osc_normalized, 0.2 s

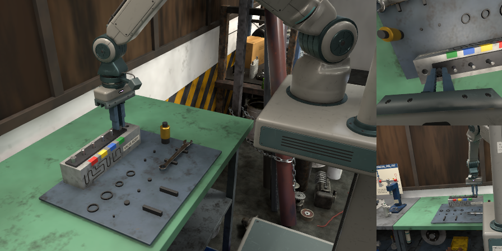R 552 293 97, -1 0 -100, 12 99 0, 12. Base. Camera -16 968 556, 40 -79 -47, -89 -45 0

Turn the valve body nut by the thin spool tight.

[0.000, 0.000, 0.000, -0.013, -0.006, -0.666, 1.00, 0.000, 0.000, 0.000]
